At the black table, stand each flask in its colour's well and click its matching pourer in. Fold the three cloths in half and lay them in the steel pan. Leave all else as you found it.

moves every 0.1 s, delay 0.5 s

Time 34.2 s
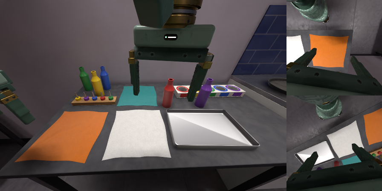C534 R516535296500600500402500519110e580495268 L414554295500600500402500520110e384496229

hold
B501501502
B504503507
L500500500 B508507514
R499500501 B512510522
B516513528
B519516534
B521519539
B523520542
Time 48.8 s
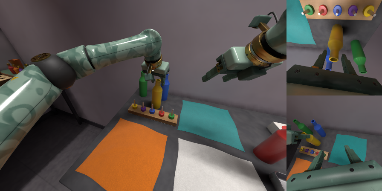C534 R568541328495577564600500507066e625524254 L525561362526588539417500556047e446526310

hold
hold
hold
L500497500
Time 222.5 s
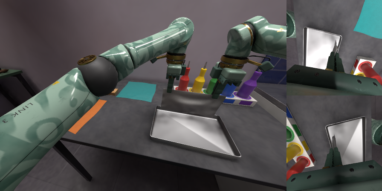C534 R581563332500600500476500403002e610519267 L536562342500600499525501597002e479526302

hold
hold
hold
R499501499 L499502500
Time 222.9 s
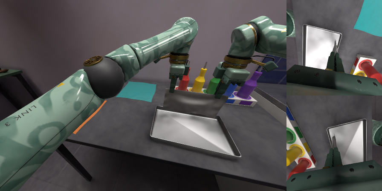C534 R583563332500600500476500403002e611519266 L538562342500600500525500597002e482526300

R499503499 L499504500
R499507499 L499507500
R499510498500501500500 L500510499
R499513497 L500513498
R499514496501500499500 L499515497501501500500
R498513494502500499500 L499515496
R498512493502500499500 L499512495501500499500
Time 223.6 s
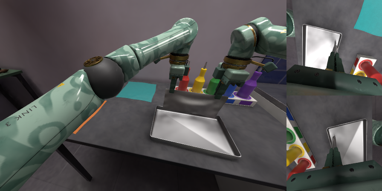C534 R583564332501600500476500403002e611519266 L538562342500600500525500597002e482526300

R498510491503500499500 L499510493502500499500
R497509490504500499500 L497510491503500499500
R497509488504500499500 L497509489504500499500
R497509487504500499500 L497509488504500499500
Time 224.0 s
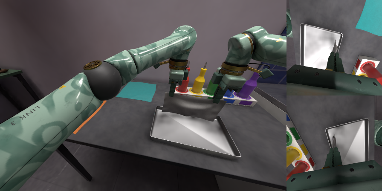C534 R582569331501600501476501403002e613522266 L538568341500600500526500597002e479529303

R497510487505500499500 L497509488504500499500
R497511487506500499500 L497510488505500499500
R497511487506500499500 L497510488505500499500
R497510487505500498500 L497510487505500499500
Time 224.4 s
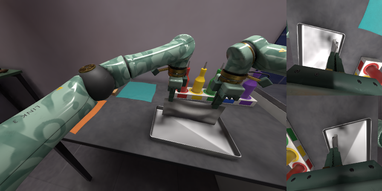C534 R581574328502600505476506403002e617525263 L537573339501600504526496597002e472532306

R497510487505500498500 L496510487504500499500
R497510487505500499500 L496510488504500499500
R497510487505500499500 L497509488505500499500
R497510488505500498500 L497509488505500499500
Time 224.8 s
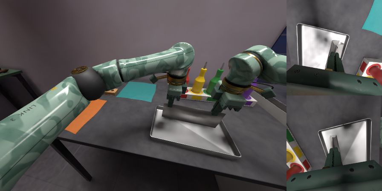C534 R580579322504599513476513404002e622529259 L536577334503599511525489596002e465534309

R497510488505500498500 L497509488505500498500e492507502
R497510489505500499500 L497510488505500499500e493508502
R498510489505500499500 L497510489504500499500
R498510489505500499500 L497509490504500499500
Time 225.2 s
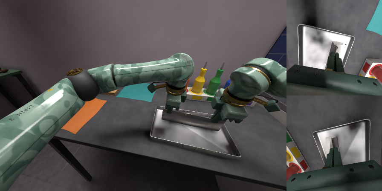C534 R579583317506598521477521405002e626532254 L535582329505598518525482595002e461536310

R497509489505500499500 L497509490504500499500
R497509488504500498500 L497509489504500499500
R498510489504500498500 L497509489505500499500
R498510490504500499500 L497509489505500499500
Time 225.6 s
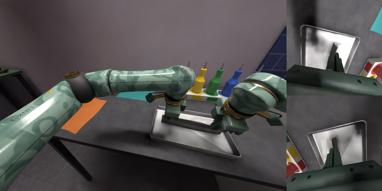C534 R577588312508596528477529407002e629535251 L534586324507596525524474593002e458539311

R498508490504500499500 L497509489504500499500
R498506492504500499500 L497508490504500499500
R498504494 L497507492504500499500
R499503496 L498506493503500500500
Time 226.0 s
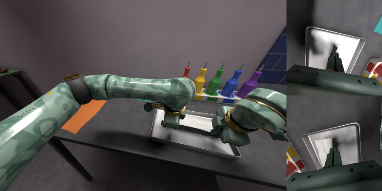C534 R576592307509593535478536409002e631538248 L533590320509595531524468592002e456540312

R500501498501500499500 L499504495502500500500
L499502497
L499501498
hold
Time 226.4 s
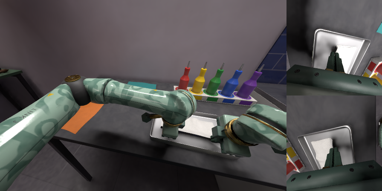C534 R575596304510591540478541412002e632540246 L531594315510592538523461589002e455542312

hold
hold
hold
hold
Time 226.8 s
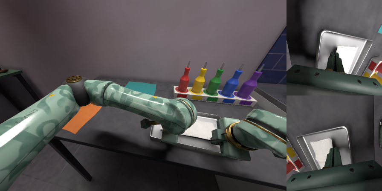C534 R575597303511590541479543412002e632540246 L531596313511591541523458588002e455542312

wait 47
R500499499500500500510 L500499499500500500505
R500499499500500500505
L500498499501500500506
R500498500
R500497499500500500511 L499498499500500500505
R499497498 L499497498
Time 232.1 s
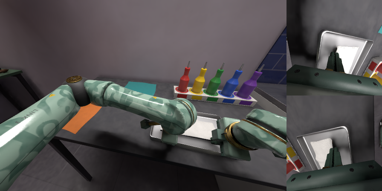C534 R575597303511590541479543412005e632540246 L531596313511591540523458588003e455542312

R499496497500500500505 L499495498500500500503
R499493496 L499493496
R499491495500500500504 L499491495500500500505
R498488495498500501500 L499487495498500500500
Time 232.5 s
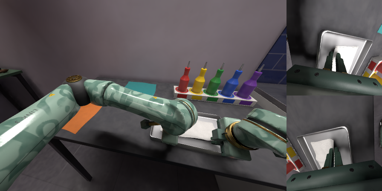C534 R575596303511590541479543412004e632540246 L531596313511591541523457588016e456542312

R499485495496500501506 L500483496496500501506
R500481497494500502500 L500481498494500502500
R500479501491500503506 L501479500492500502505
R501477506488500503500 L502477506489500502500
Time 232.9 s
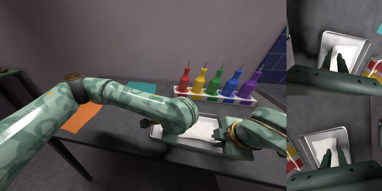C534 R575594301511590541479543412024e633539246 L530594312511591541523458588024e455540312

R502477511486500503504 L503476512486499503504
R502477516485499504500 L504477516485499504500
R502478518485499504500 L505478518485499504503
R502482517487499504500 L504482517487499503500
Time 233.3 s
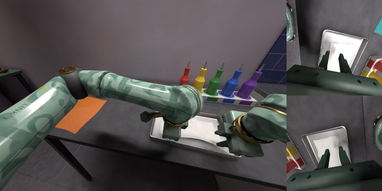C534 R575587300509593535478536410036e633536245 L530587311509593535524464590035e455535311

R501486515490499503503 L503485515490500502500
R501490510493500502500 L502490510493500501500
R501493506496500501500 L501493506496499501500
R500496503498500500500
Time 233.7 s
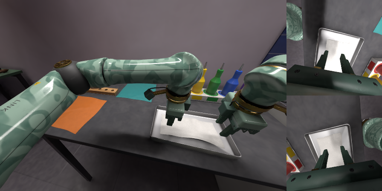C534 R576578306504599515477515404040e629531250 L532577316504599515524484596042e457530310

R500499500 L500499500500500500500
R500500499 L500500500
hold
hold
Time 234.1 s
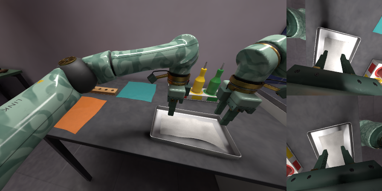C534 R577572312500600500477500403043e623526256 L533571322501600500524499597042e462528308

B501501500
B503503500
B505506500
B508509500
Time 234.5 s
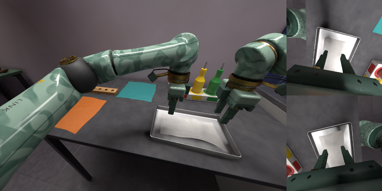C534 R577572312500600499477499403043e622526257 L533571322501600500524500597042e463528308

B510511500
B511513500
B513515500
B515516500
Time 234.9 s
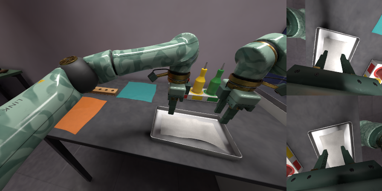C534 R577572312500600500477499403043e622526257 L533571322501600500524500597042e463528308

B517518500
B518520500
B519521499
B519522499
